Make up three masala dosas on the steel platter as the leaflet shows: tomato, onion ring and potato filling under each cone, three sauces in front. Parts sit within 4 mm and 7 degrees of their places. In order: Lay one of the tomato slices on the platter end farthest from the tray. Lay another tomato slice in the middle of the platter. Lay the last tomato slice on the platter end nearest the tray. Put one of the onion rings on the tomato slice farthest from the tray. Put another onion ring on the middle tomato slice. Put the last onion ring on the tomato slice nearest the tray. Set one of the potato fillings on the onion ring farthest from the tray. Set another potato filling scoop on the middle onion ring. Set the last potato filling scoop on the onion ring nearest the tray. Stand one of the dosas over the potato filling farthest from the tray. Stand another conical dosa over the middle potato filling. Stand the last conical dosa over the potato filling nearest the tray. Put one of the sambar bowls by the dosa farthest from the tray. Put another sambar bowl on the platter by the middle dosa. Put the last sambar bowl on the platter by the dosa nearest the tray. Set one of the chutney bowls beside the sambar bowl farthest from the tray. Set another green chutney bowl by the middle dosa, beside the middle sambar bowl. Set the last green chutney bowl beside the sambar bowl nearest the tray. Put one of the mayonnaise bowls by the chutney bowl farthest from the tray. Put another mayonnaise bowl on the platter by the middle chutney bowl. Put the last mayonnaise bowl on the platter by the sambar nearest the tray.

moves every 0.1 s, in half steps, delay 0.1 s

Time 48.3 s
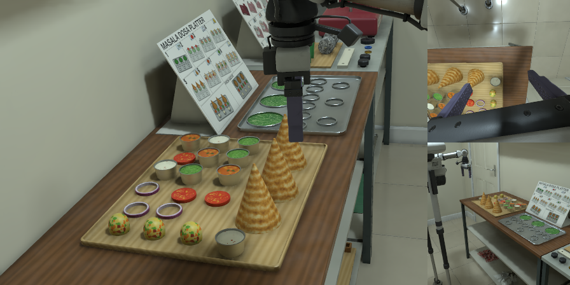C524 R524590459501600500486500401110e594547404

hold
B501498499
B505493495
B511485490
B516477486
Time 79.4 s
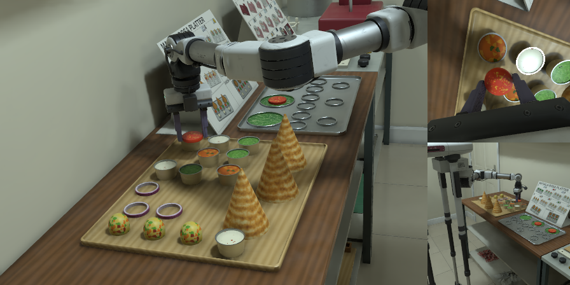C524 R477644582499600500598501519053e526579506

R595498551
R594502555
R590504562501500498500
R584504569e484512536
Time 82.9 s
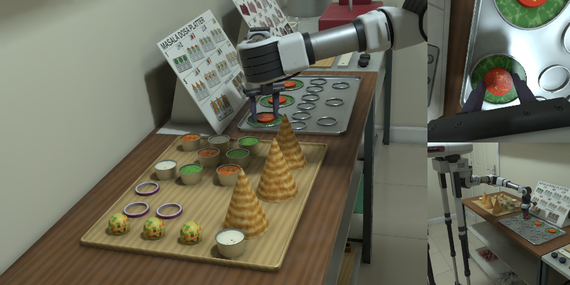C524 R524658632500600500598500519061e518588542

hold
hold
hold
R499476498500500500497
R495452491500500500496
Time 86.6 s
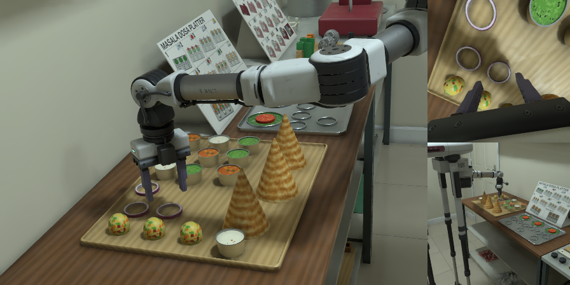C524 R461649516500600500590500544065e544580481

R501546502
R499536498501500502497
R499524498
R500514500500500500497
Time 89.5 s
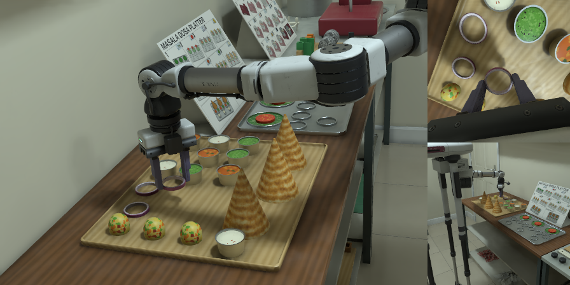C524 R465645524500600500590500544052e545578480

R533500574
R541498592
R545498601
R548498602
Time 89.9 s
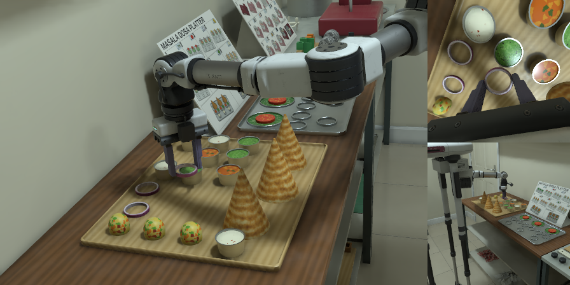C524 R473645542500600500590500544052e542578483

R548498602
R548498602e474510531
R546500603e471512536
R546500603
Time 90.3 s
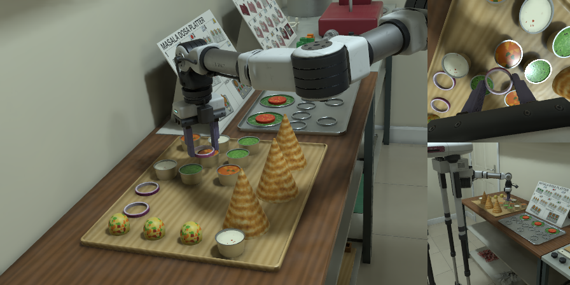C524 R483644563500600500590500544052e536579490

R548498602
R548498602
R545498601
R545500601502500499500
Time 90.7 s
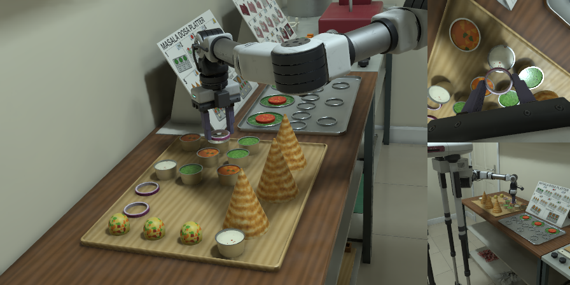C524 R493644584500600499590500544052e529579501

R546498603
R548498602
R548498602
R545500601
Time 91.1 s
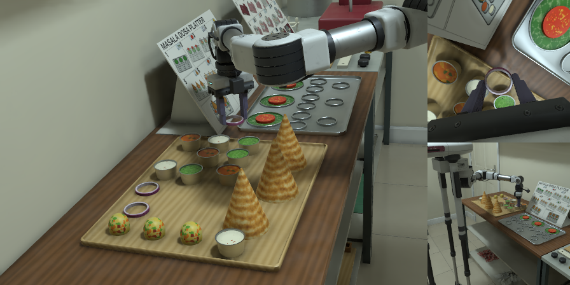C524 R503644606500600500590500544052e522579517

R545500601e477508589
R548498602e482510591
R548498602
R546498603
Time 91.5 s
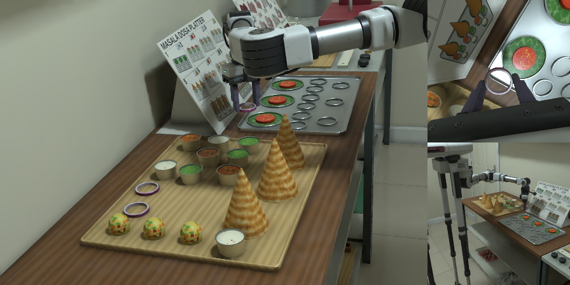C524 R513643627500600500590500544052e518581536

R545500601
R545498601
R547498601
R548498602
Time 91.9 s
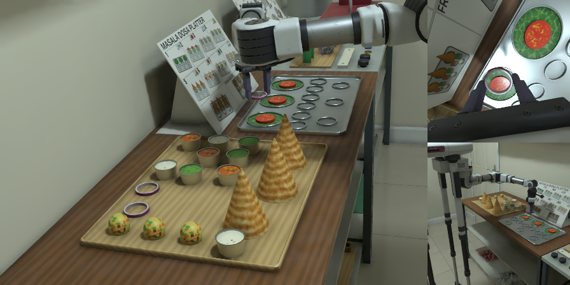C524 R523643648500600500590500544052e518580558

R546498603
R546498603
R547500601
R547500601
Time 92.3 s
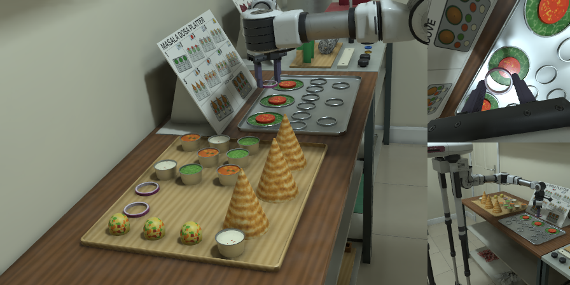C524 R533643670500600500590500544052e524580580

R545500601e550506602
R545500601
R544502595
R539504586
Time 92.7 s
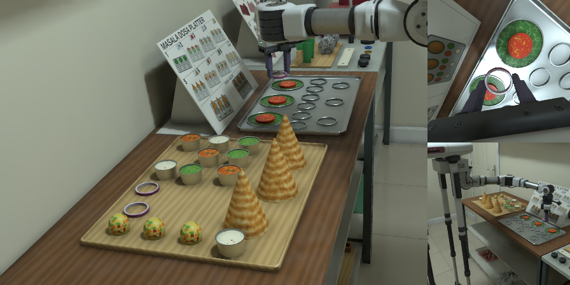C524 R543643691500600500590500544052e535581600

R532522570500500500500
R524540551
R514548531
R505546517
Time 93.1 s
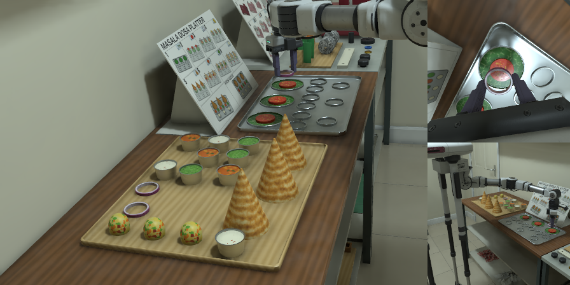C524 R548649703501600500590500544052e547584612

R502538506
R501528502
hold
R500506500
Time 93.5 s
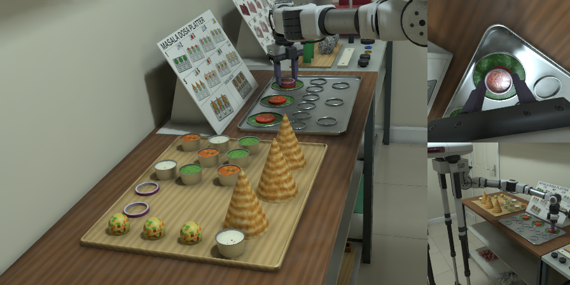C524 R548655704500600500590500544052e548587613

R500500500
hold
R500500500500500500514
hold
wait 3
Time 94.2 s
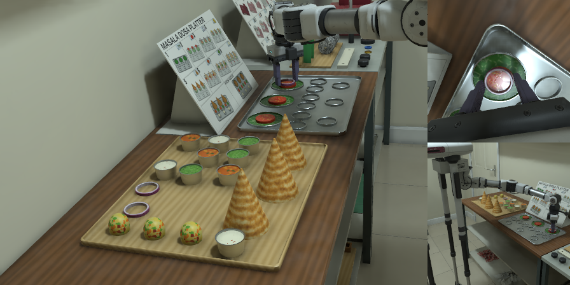C524 R548655704500600500590500544066e548587613

hold
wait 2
R499476498
R495452491
R485438465
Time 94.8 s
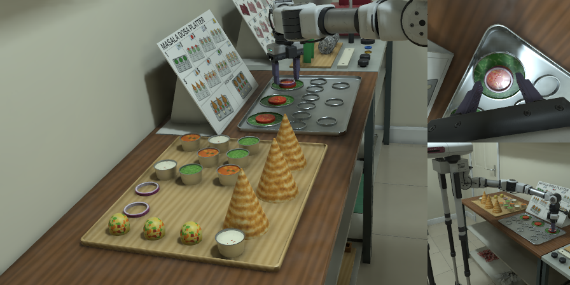C524 R548651703500600500590500544066e547584612

R474440437
R466460414500500500500
R461484401
R459502393
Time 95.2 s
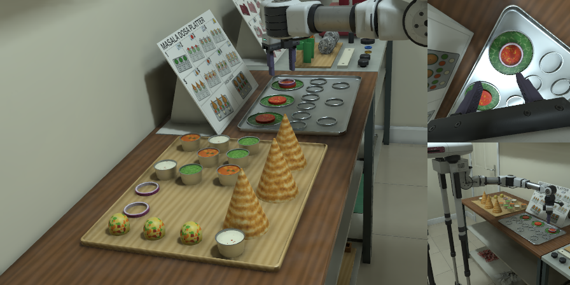C524 R542642686500600500590500543066e532580596

R457504394
R457502394e452508398
R455502394e460510397
R456504396
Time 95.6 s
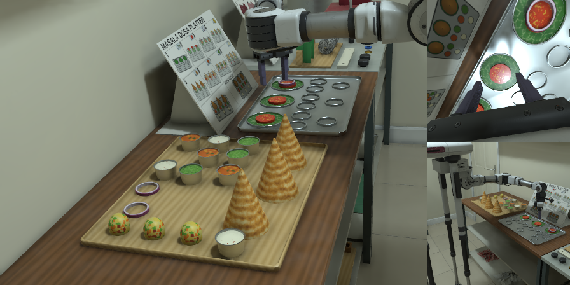C524 R533643664500600500590500543066e522581574

R456504396500500500500
R454502397
R452500398
R452502398
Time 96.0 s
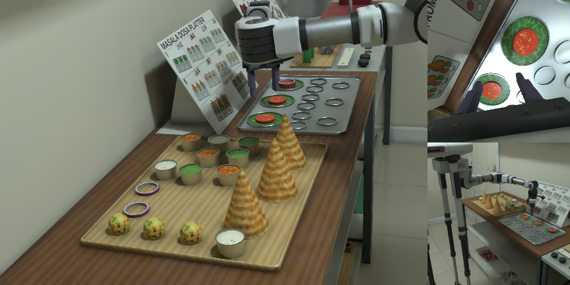C524 R523644643500600501590500543066e517581552

R452502398
R451502400
R449502401e511500407
R447502401e517504405
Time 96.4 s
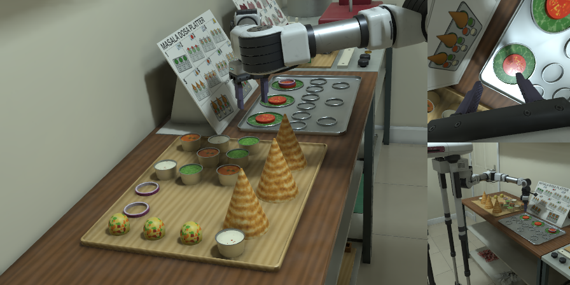C524 R513644622500600500590500543066e518580531

R447502401
R445502402
R443502402
R443502402
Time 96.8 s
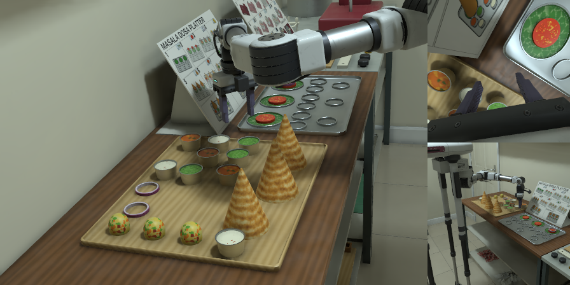C524 R501645601500600501590500543066e523580513

R441502403
R440502405
R440502405
R438502406e528504454
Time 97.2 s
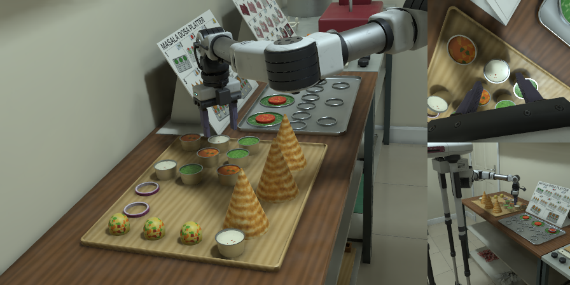C524 R489645581500600501590499543066e529579500

R436502407498500501500
R437502408
R437502408
R435502409
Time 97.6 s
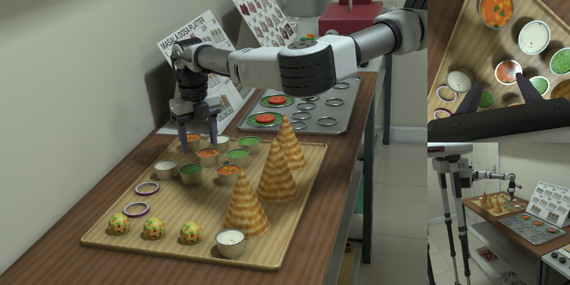C524 R475645562500600500590500543066e534579493

R433502410
R433502410
R433502410
R431502412
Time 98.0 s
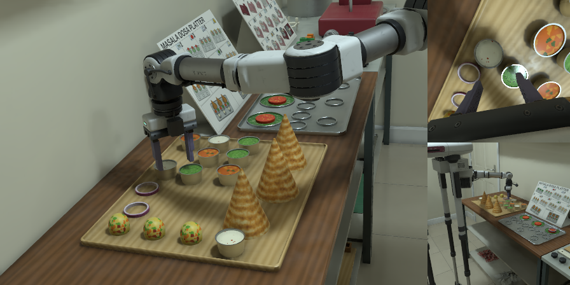C524 R461646543500600500590500543066e535579491

R432502414
R435502417
R441502424498500501500
R455502441
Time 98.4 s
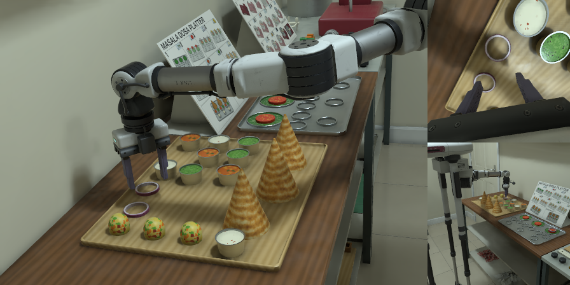C524 R447646525500600500590500543066e532579495

R469502459
R483502480
hold
hold
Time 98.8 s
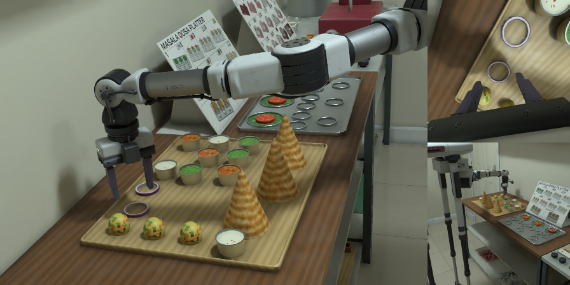C524 R443646520500600500590500543066e531579498

hold
R501516502500500500497
R500534500500500500496
R501546502
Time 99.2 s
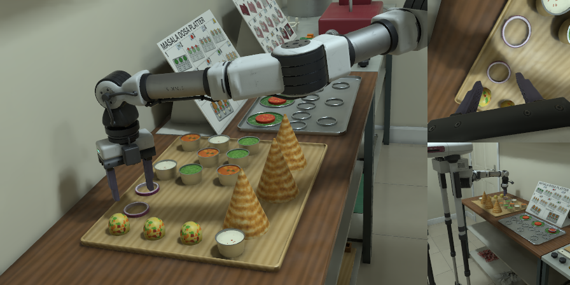C524 R443649520500600500590500543066e531581498

R499544502
R500536500500500500497
R499526498
R499512498500500500497
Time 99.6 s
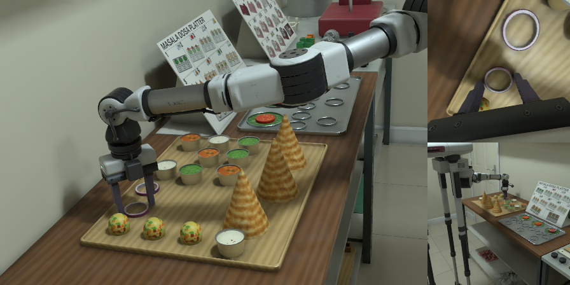C524 R443657520500600500590500544060e530585500

R500504500
R500500500500500500497
hold
R500500500500500500497
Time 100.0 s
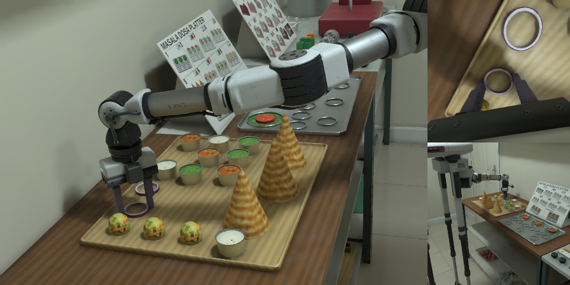C524 R443657520500600500590500543054e530585500

hold
R500498500
R500484500
R501468502
R508450512
R516442524
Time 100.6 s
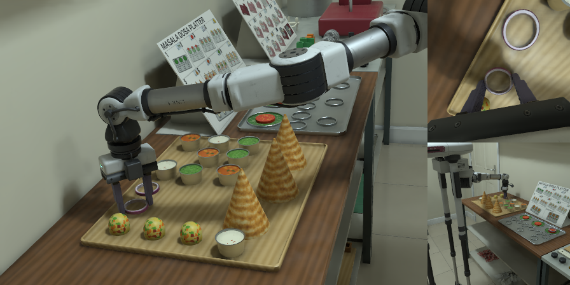C524 R443653521500600500590500543053e531582498

R520454532500500500497
R518472530500500500496e505496490
R512490517500500500508e501504496
R504498507
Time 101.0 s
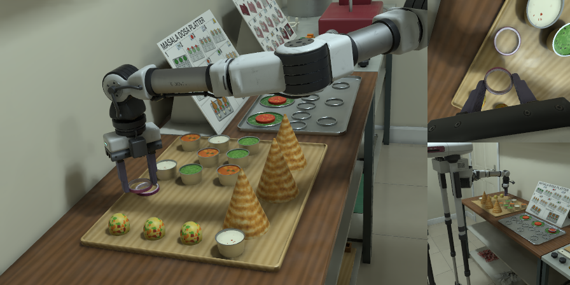C524 R447645526500600500590500543053e532579496

hold
R500500500502500499508
hold
hold
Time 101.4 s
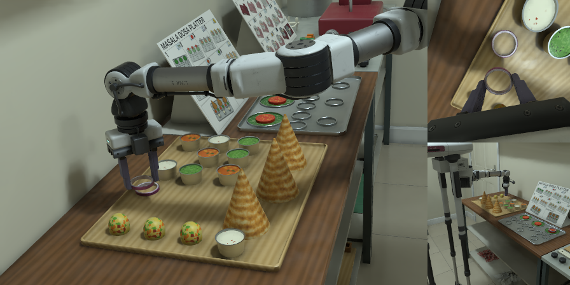C524 R447645527500600500590500543052e532579496

hold
R513500521
R526500544
R542498571
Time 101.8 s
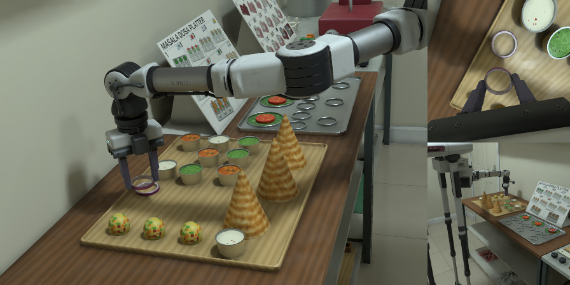C524 R449645530500600501590500543052e533579495

R553498586
R561498596
R561498596
R561498596
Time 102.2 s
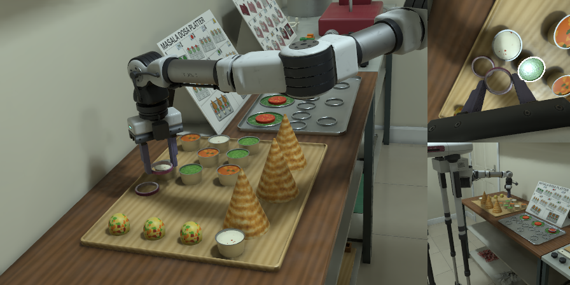C524 R460644547500600500590500543052e533579494

R561498596
R561498598500500500500
R561498598
R559498597
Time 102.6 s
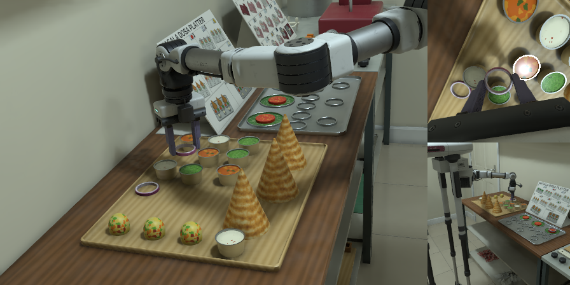C524 R473644568500600500590500543052e530578498

R559498597
R561498596
R561498596
R561498596
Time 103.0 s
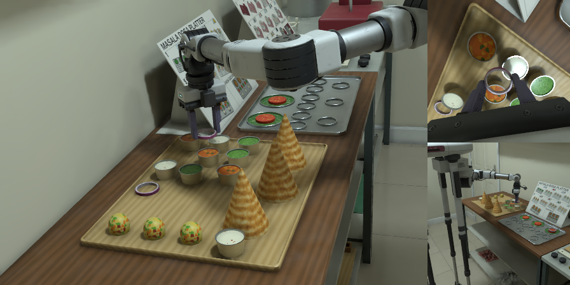C524 R486644588500600499590500543052e525578508

R559498597
R561498596e477510563
R561498596
R561500596
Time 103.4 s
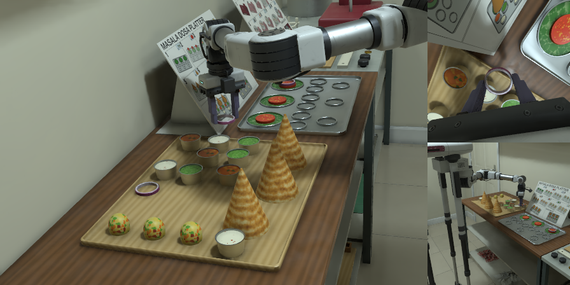C524 R499644608500600499590500543052e520579522

R559498599502500499500
R561500598
R561498596
R561498596
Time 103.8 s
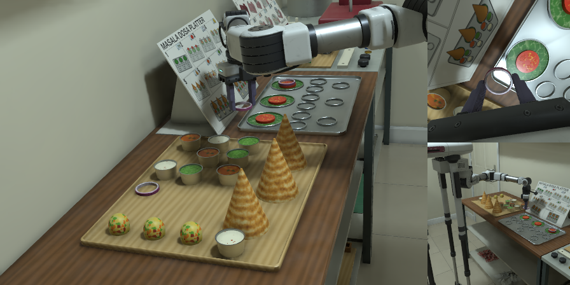C524 R511643628500600500590500543052e517580540

R559498597
R561498596
R560498595
R557500591e517510591
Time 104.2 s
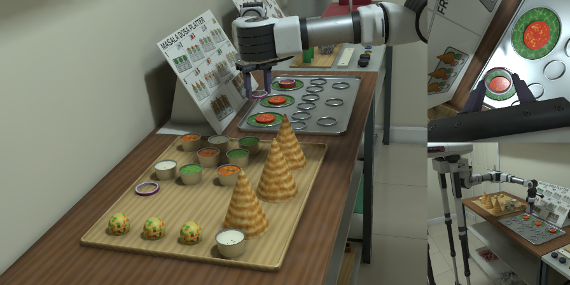C524 R524643648500600500590500543052e518579560

R551506585
R542522569
R532538551
R520546532
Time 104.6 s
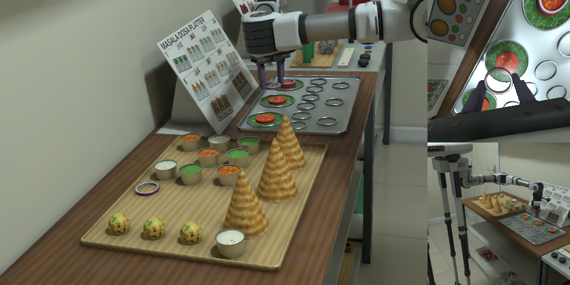C524 R534646665500600500590500543052e522583576

R509546516
R504538505
R502530501
R500514500
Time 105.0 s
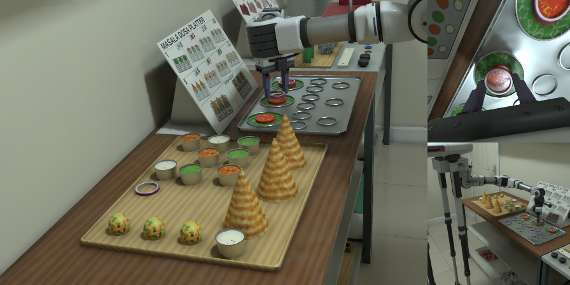C524 R536654668500600500590500543052e524587578

hold
hold
R500500500
R500500500500500500514
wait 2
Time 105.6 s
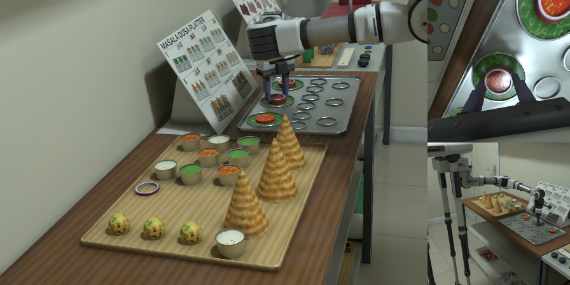C524 R536656668500600500590500543052e524587578

hold
hold
hold
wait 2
R499476498
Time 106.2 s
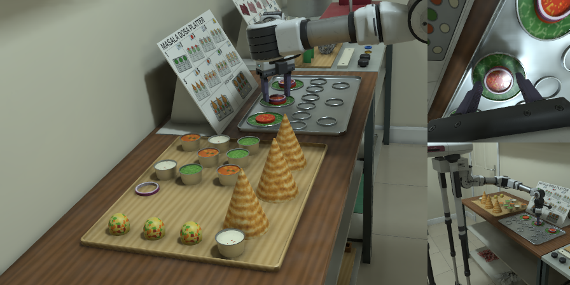C524 R536656668500600500590500543066e524587578

R495452491500498500500
R483438465500492500500
R473442437500484500500
R461462414500480500500
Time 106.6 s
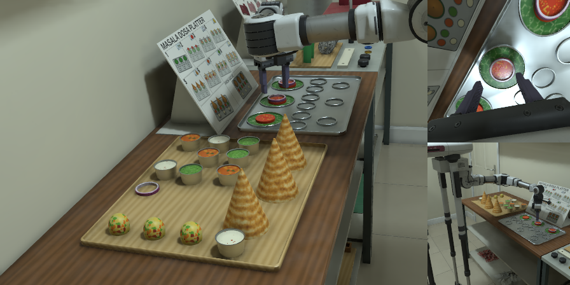C524 R533645661500600500587500549066e521581571

R455484401499476498500
R451498396499476498500
R452502398498476501500
R450502398498476501500e497504401
